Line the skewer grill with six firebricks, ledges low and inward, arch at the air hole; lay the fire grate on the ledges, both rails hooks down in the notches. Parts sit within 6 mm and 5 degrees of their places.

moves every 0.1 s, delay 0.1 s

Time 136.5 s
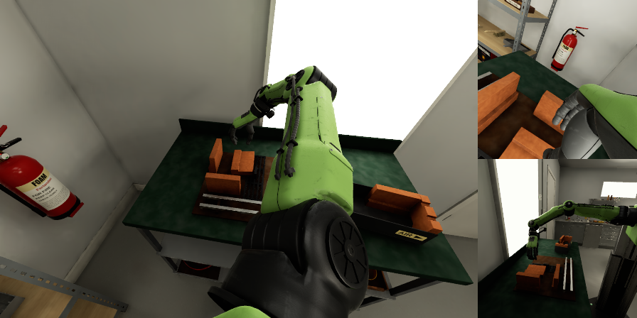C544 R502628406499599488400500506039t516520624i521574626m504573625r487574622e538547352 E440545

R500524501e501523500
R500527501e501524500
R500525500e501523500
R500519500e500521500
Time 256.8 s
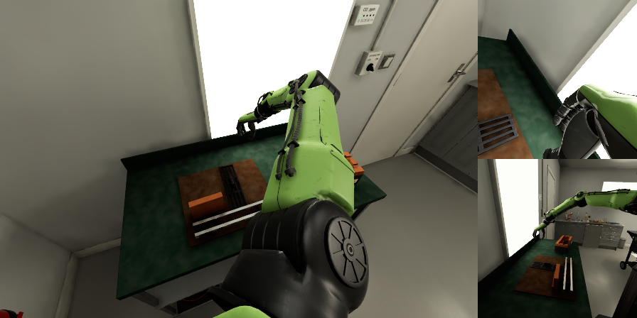C544 R507634425498600499422499562039t515520624i521574626m504573625r487574622e540550351 E440545

R490506495499502500500
R480512489499504501500
R470518481498505502500
R463521474498507502500
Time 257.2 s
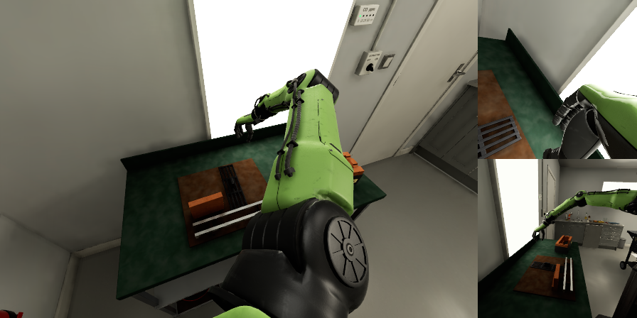C544 R503637423498600498423499564039t515520624i521574626m504573625r487574622e540549351 E440545

R461521468497508502500
R462518464497508503500
R463514462498508504500
R464509460499508504500
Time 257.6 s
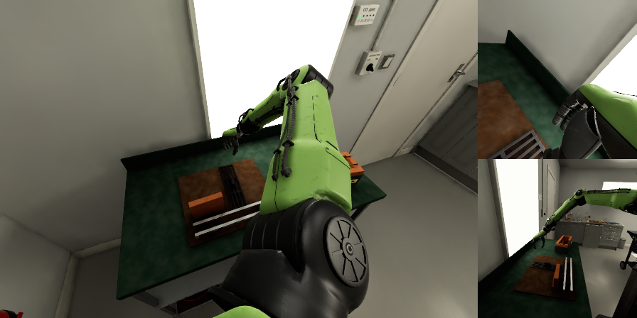C544 R487646410494600494431500573039t515520624i521574626m504573625r487574622e536547352 E440545

R466505458499508505500
R468501456499508505500
R473500453499508505500
R479499450498508504500
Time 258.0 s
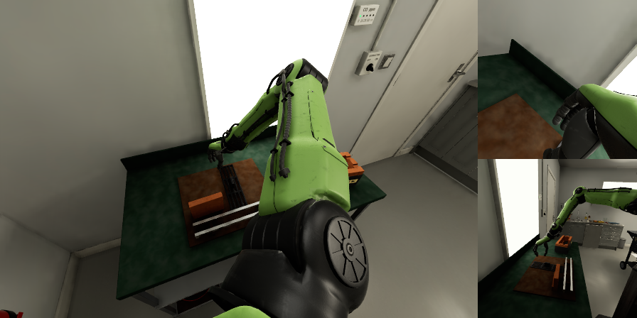C544 R472648392487599494441497581039t515520624i521574626m504573625r487574622e532544353 E440545

R486500448497508504500
R493500447496507503500
R498499454496505502500
R501499462496504501500
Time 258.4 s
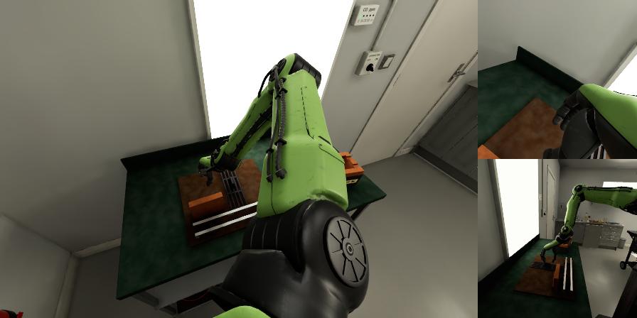C544 R465648369480598493451497587039t515520624i521574626m504573625r487574622e529542353 E440545

R502500472497503501500
R501500482498502500500
R500500491
R500500497
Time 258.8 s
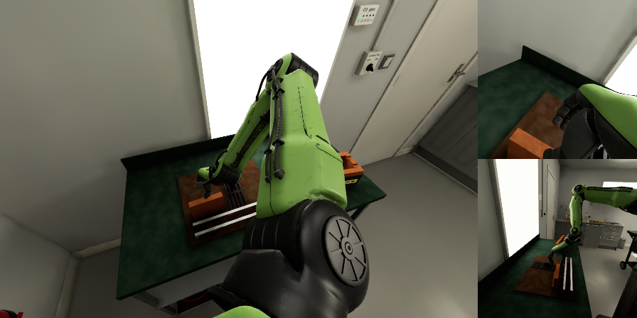C544 R465648356478597490456500590039t515520624i521574626m504573625r487574622e527542354 E440545

hold
hold
R500503500e501503500
R500509500e501509500
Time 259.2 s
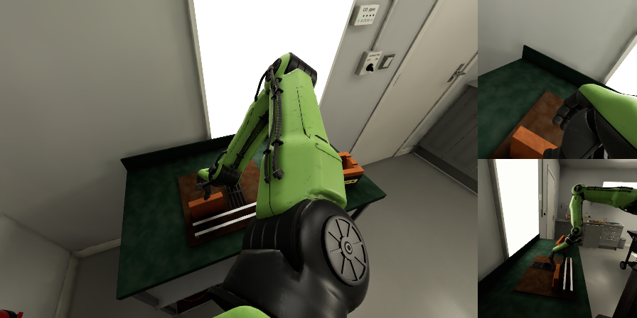C544 R465648355478597490456500590039t515520624i521574626m504573625r487574622e527542353 E440545

R500517500e499516500
R499524500e495519500
R499527500e492521501
R499525500e496521500
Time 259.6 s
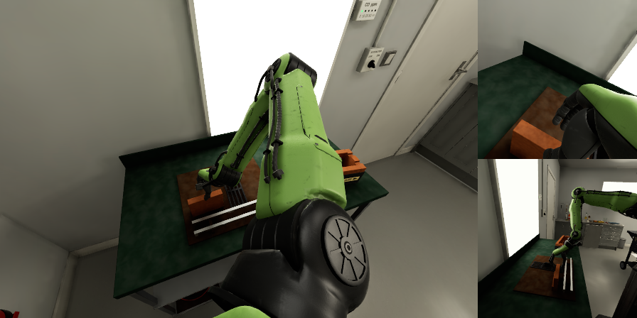C544 R465648356479597489455500590039t515520624i521574626m504573625r487574622e526542354 E440545

R499520499e505523500
R500512499e508517499
Re505507500
hold
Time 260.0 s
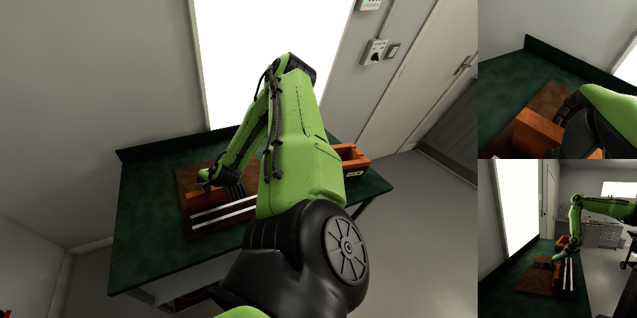C544 R465648355479597489456500590039t515520624i521574626m504573625r487574622e527542353 E440545

hold
hold
hold
Rt500505500i500494500m500495500r500495500
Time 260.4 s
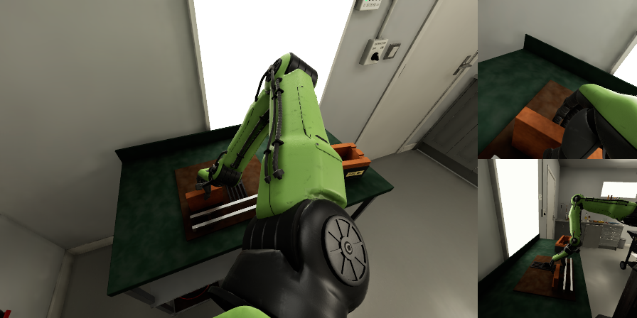C544 R465648355478597489455500590039t515520624i521574626m504573625r487574622e527542354 E440545

hold
Rt500505500i500494500m500495500r500495500
Rt500504500i500494500m500494500r500495500
Rt500504500i500494500m500495500r500495500
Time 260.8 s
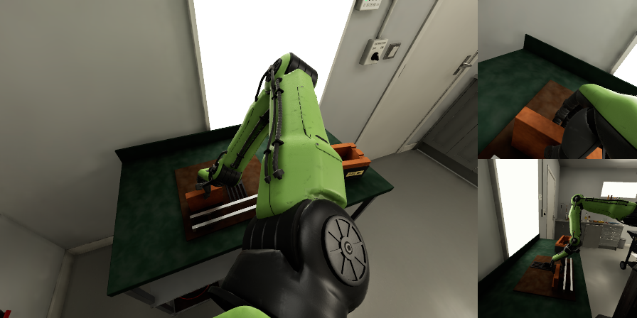C544 R465648355478597489455500590029t515525624i521568626m504569625r487569622e527542354 E440545

Rt500504500i500499500m500494500r500495500
Rt500499500m500494500r500495500
Rt500505499i500494499m500498499r500493500
Rt501517495i499487497m501496498
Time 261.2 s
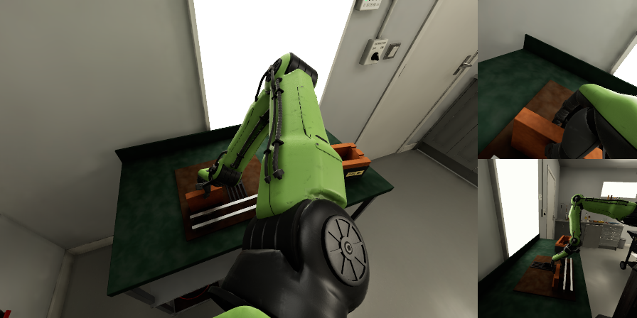C544 R465648355478597490455500590023t515527625i521566626m504563626r487563622e527542353 E440545

Rt502529489i499483494m501494496r500496499
Rt503533487i499482493m501492496r501495498
Ri499481493r501494498
Rm500492497
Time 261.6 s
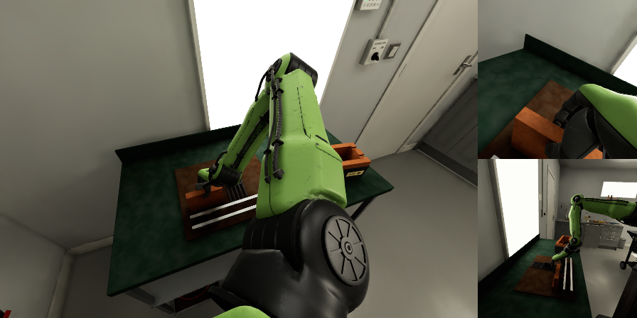C544 R465648355479597489455500589019t516528624i521563626m504562625r487560622e527542353 E440545

Rt502531488i500481493
hold
hold
hold
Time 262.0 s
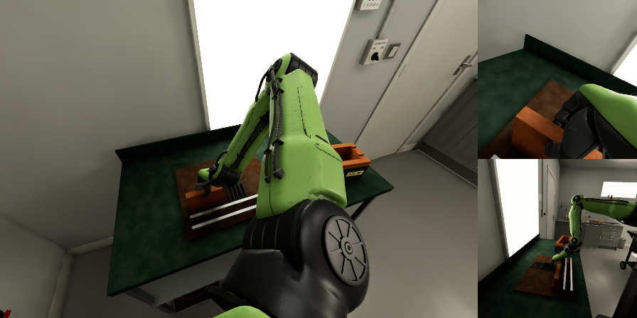C544 R465648355478597489455500590019t516528624i521563626m504562625r487559622e527542353 E440545

hold
Rt503531488i499486496
Rt502531488
Ri499486495
Rt500530488
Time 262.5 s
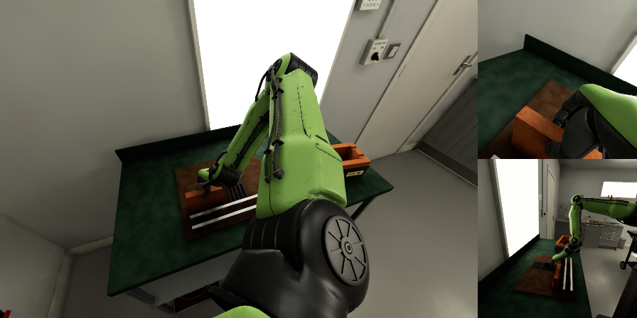C544 R465648355478597489455500590019t517529624i521564626m504562625r487560622e527542354 E440545

hold
Rt499530488i500487496
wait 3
R500498500e500498500
R500493500e500493500
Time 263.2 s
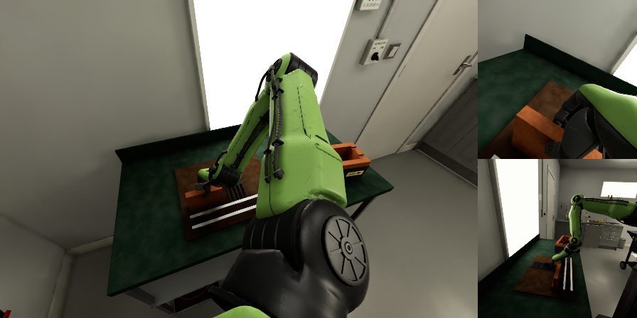C544 R465648355478597489455500590019t517529624i521564626m504562625r487560622e527542354 E440545

R499486500e500486500
R500479499e503482500
R500472499e509481499
R500470499e510480499
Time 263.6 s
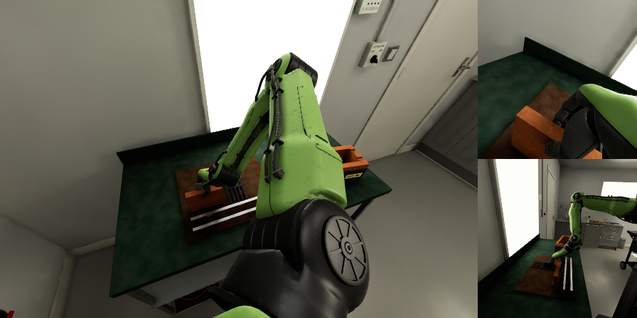C544 R465648355478597489455500590019t517529624i521564626m504562625r487560622e527542353 E440545

R501472500e506480499
R500474500e503479500
R500476500e499478500
R500476500e499478500
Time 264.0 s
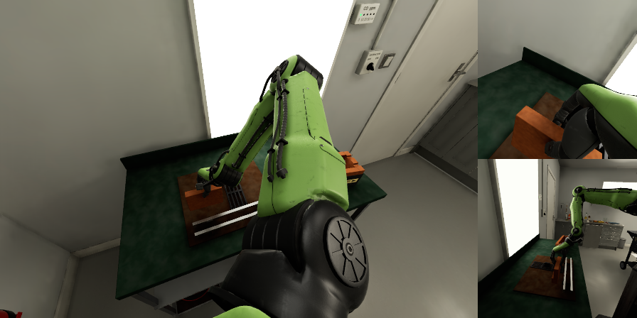C544 R465647355477597491455498589019t517529624i521564626m504562625r487560622e530542353 E440545

R500475500e501478500
R500475500e501478500
R501476499e499478500
R501478499e497477500
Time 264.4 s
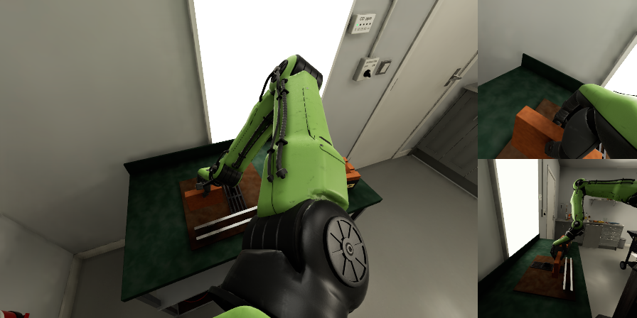C544 R465647356477597490455498589019t517529624i521564626m504562625r487560622e530543353 E440545

R500483499e492477501
R500490500e491485501
Re496495500
hold
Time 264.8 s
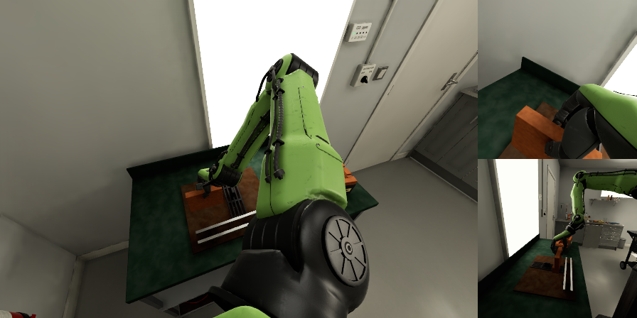C544 R465648356478597489455500590019t517529624i521564626m504562625r487560622e527542353 E440545

hold
hold
hold
B499500496
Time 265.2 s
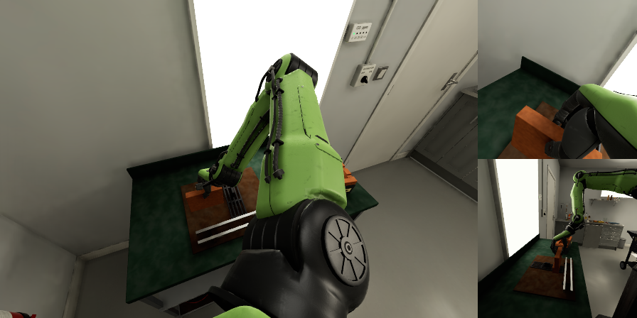C544 R465648355479597489456500590019t517529624i521564626m504562625r487560622e527542353 E440545

B495500485
B489500469
R503499499 B483501453
B479501441
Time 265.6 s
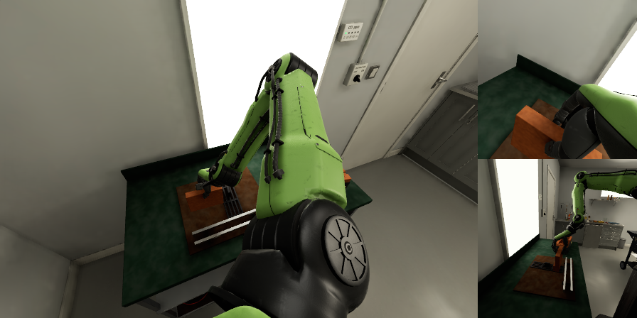C544 R466648355479597489455500590019t517529624i521564626m504562625r487560622e529542353 E440545

B476501433
B475502430
R499499499 B476502431
B478501438
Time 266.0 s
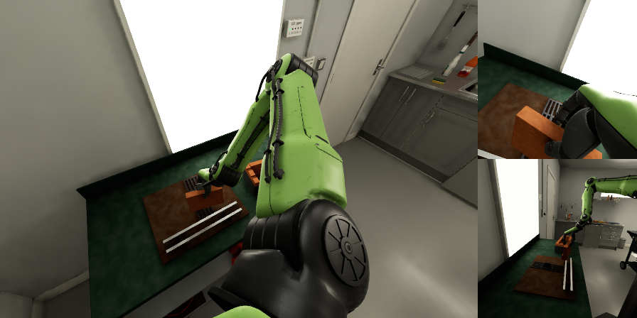C544 R465648355478597489455500590019t517529624i521564626m504562625r487560622e527542353 E440545

R499499499 B481501448
B485501459
R498500499 B490500474
R497500499 B496500491
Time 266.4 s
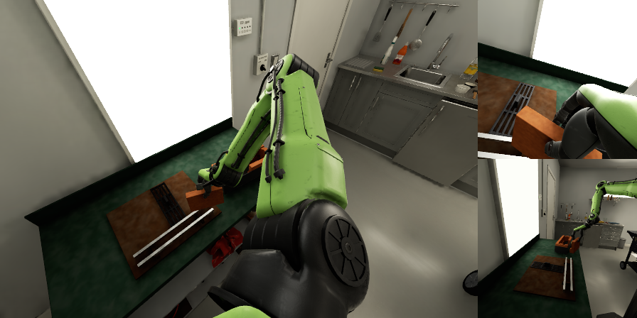C544 R465648356478597490455500590019t517529624i521564626m504562625r487560622e527543353 E440545

R496500499
hold
hold
R501499499
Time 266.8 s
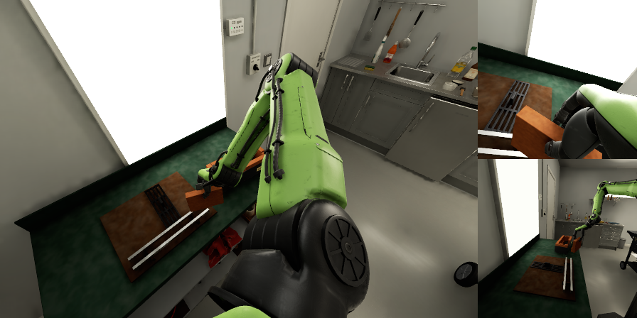C544 R465648355479597489456500590019t517529624i521564626m504562625r487560622e528542353 E440545

hold
hold
hold
R499499502
